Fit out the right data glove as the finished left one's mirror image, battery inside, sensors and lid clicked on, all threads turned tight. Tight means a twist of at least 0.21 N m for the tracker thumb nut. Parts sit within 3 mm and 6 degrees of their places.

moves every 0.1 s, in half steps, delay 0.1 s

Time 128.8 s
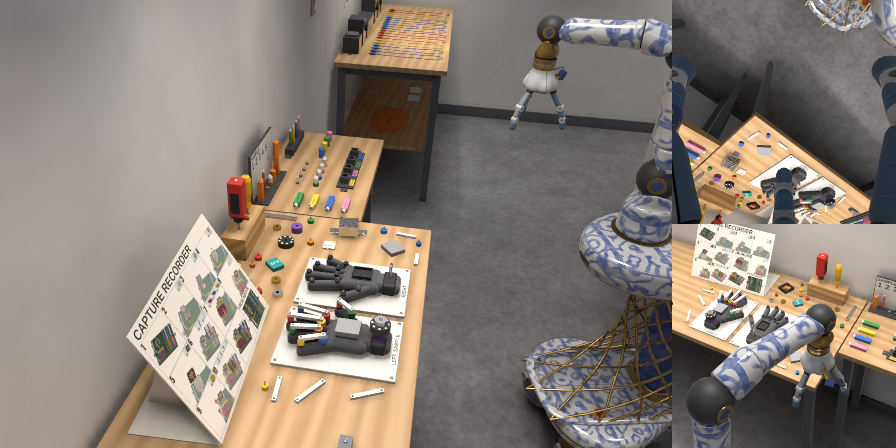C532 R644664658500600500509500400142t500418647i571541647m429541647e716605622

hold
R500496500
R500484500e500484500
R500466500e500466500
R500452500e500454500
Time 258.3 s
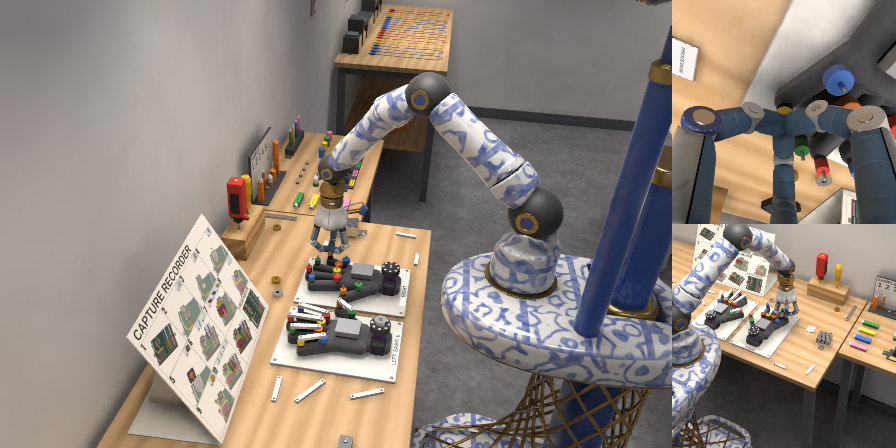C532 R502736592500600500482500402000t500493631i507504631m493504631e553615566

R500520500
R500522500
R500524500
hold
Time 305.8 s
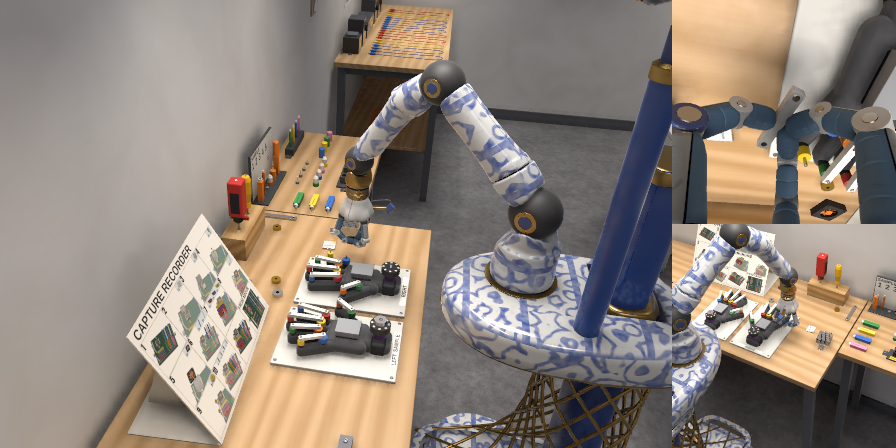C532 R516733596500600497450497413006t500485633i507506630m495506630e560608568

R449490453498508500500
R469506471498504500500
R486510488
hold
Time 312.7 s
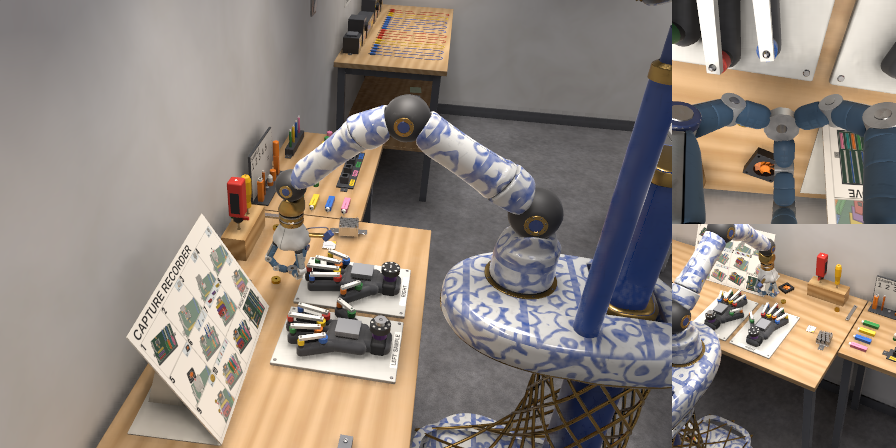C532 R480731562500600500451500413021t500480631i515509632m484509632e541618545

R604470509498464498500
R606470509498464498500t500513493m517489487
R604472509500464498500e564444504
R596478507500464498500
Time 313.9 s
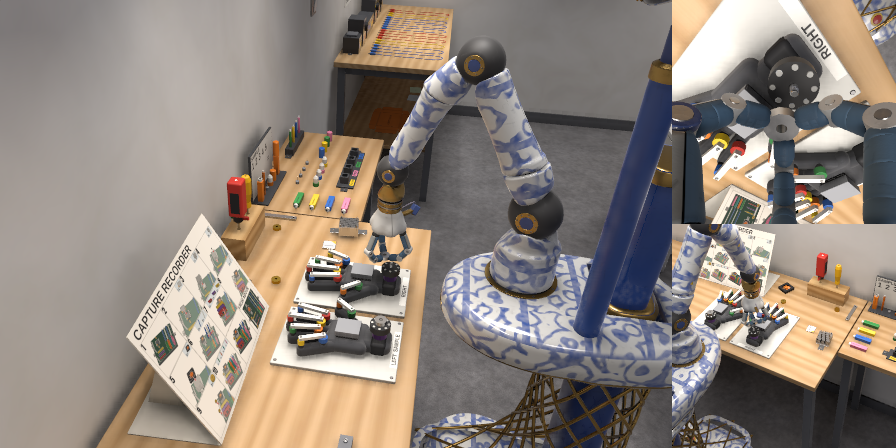C532 R538724568500600500517500401021t500480632i515509632m484509632e575591552

hold
R500500500
hold
hold
R500504498
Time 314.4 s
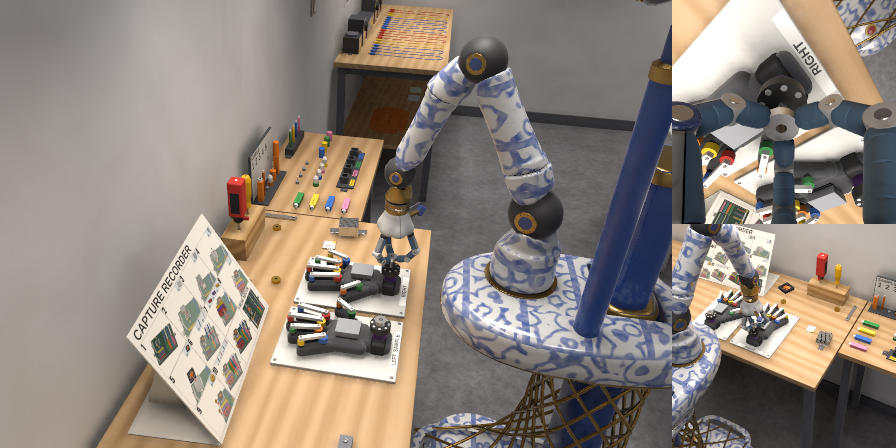C532 R541725568500600500520500402021t500480632i515509632m484509632e576591553

R500508498
R500510498
R500512500
R500512500
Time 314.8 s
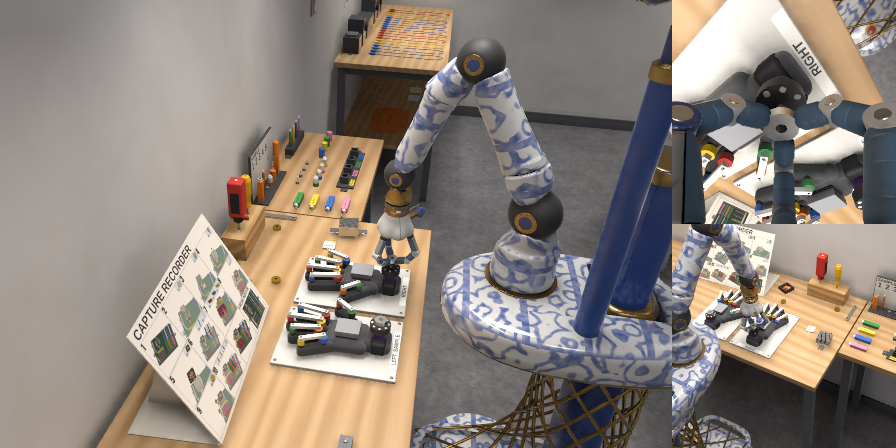C532 R541727568501600500520500402021t500480632i515509632m484509632e575591553

R500510500
R500510500
R500508500
R500504500500498500500
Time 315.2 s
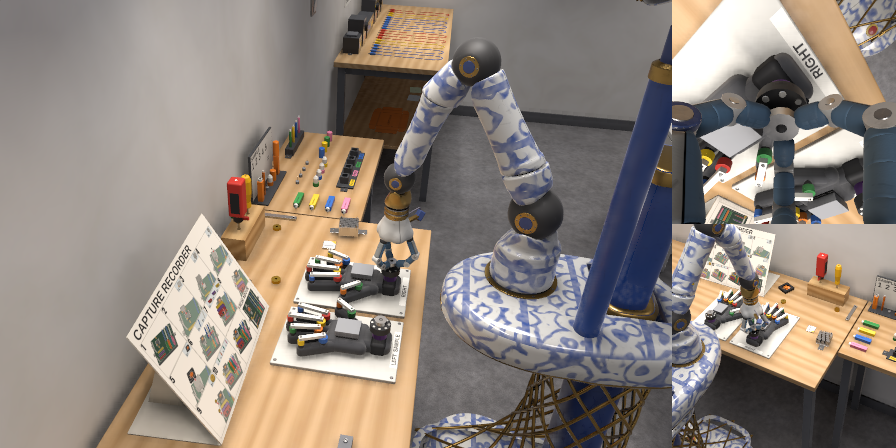C532 R541729568501600500520500402021t500480632i515509632m484509632e573593554

hold
R500500500500500500500
hold
R500500502500530500500
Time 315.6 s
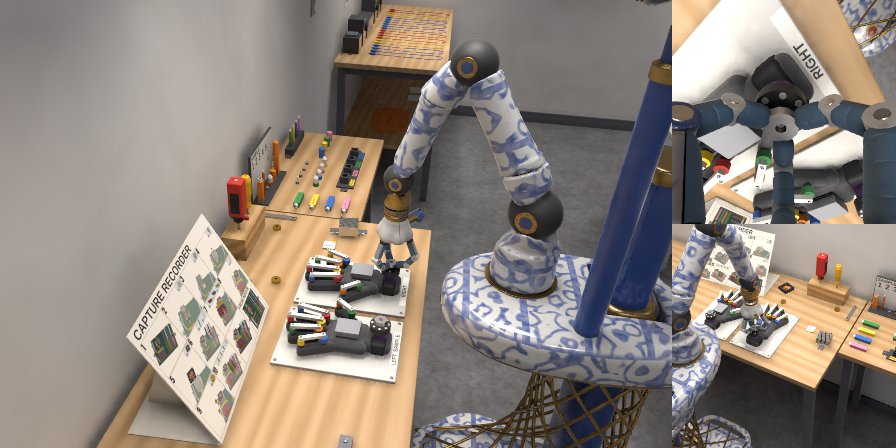C532 R541730568501600499521499402021t500480632i515508632m484509632e572593555

R500500502500574500500
R502500502502604500500
R502500502502614500500
R504500502500616498500
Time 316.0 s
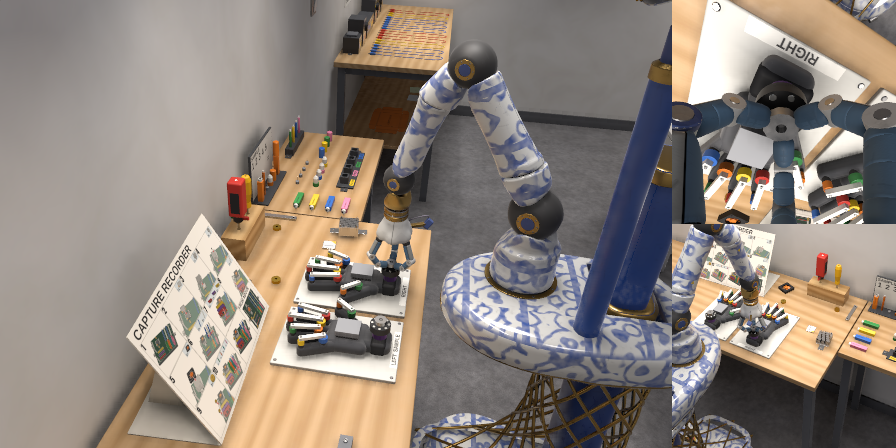C532 R541730568500600500468500405021t500480632i515509632m484509632e571593552

R504500504500618498500
R504500502502618498500e479504465
R506500502502618500500
R506500502502616500500
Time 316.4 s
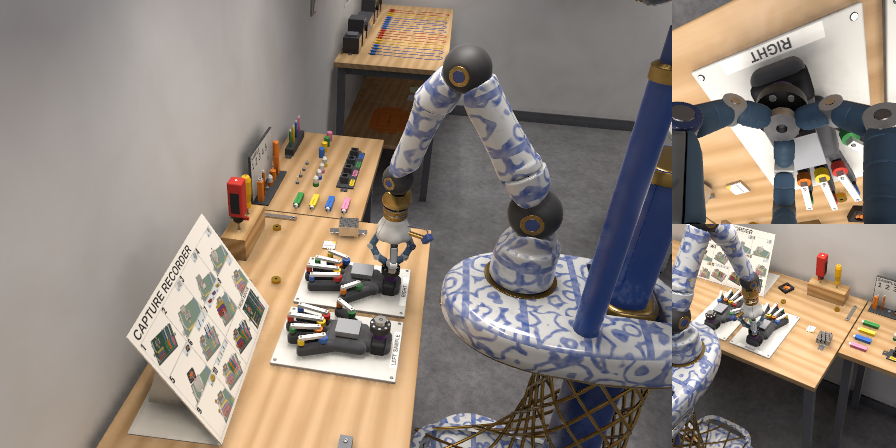C532 R540730568500600500408500460021t500481632i515509632m484509632e567593546

R508500502500616500500
R508500502500618500500i484488486m516487485
R508500502500618498500e477508463
R508500502500616498500
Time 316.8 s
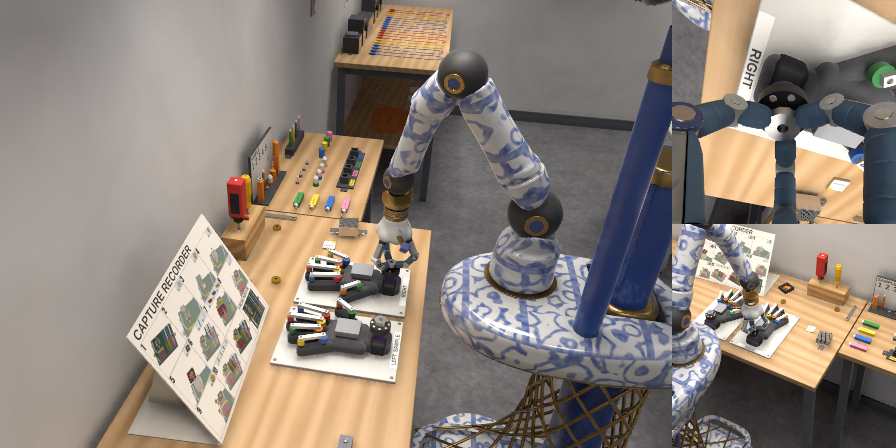C532 R540730568500600500409500541021t500481632i516509632m485510632e564594541

R508500500502616500500
R508500500502616500500
R506500500500618500500
R506500500500618500500
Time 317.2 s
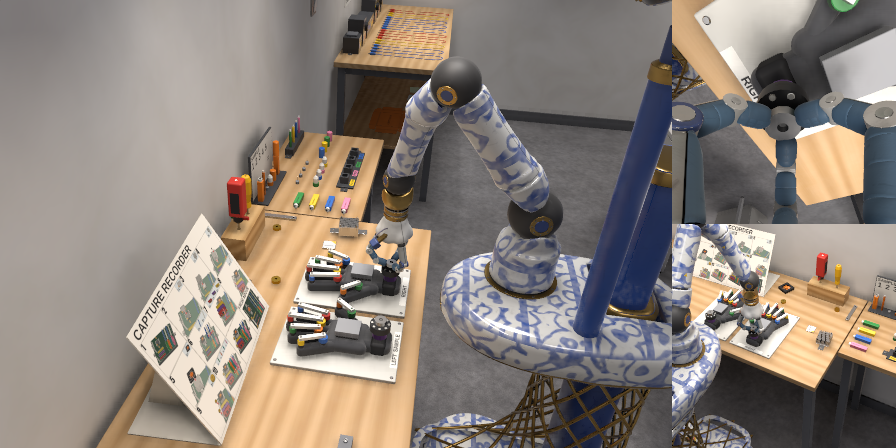C532 R541730568500600500468500595021t500481632i517508632m486510632e560596534

R506500500500616500500i482490487m514486486
R504500500502616500500
R504500500502616500500e475524455
R504500500500618500500
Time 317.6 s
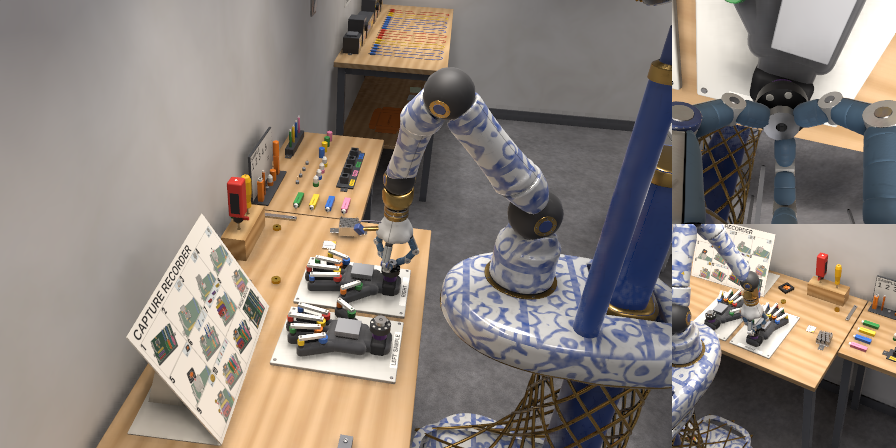C532 R541730568500600500549500587021t500480632i517507632m485509632e556599527

R502498500500616500500
R502498502502616500500
R502498502502616500500
R502500502502618502500
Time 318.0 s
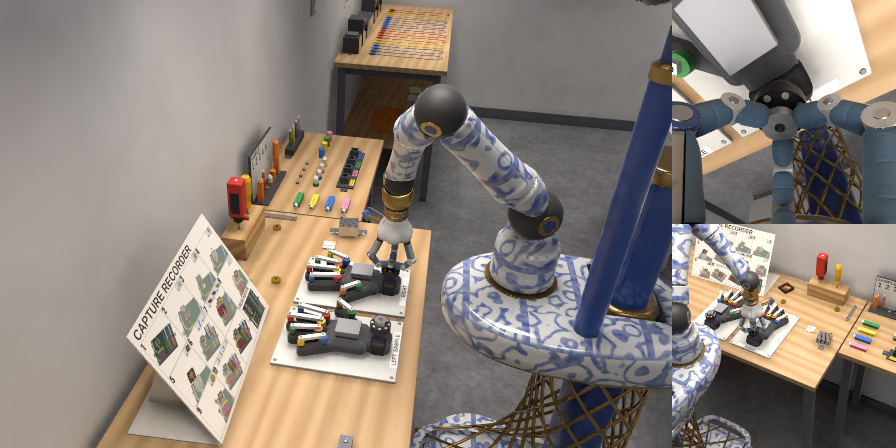C532 R541730568501600500597499523021t500479632i515508632m484508632e551604518

R500500502502616502500
R500498504502616502500e481532467
R500498504502616502500
R500498504502616500500
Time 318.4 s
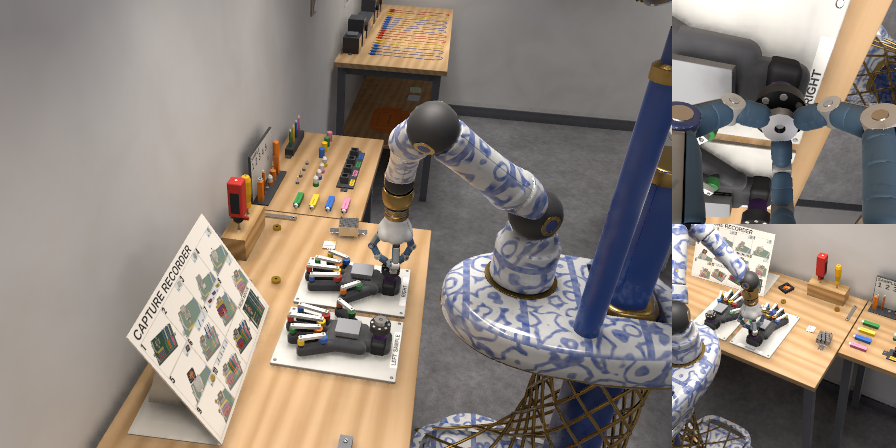C532 R541730568500600499583499444021t500480632i514509632m482508632e547610511

R500498506502616500500
R500498506502588500500i487488487m518488485
R502498508502544500500
R502498508
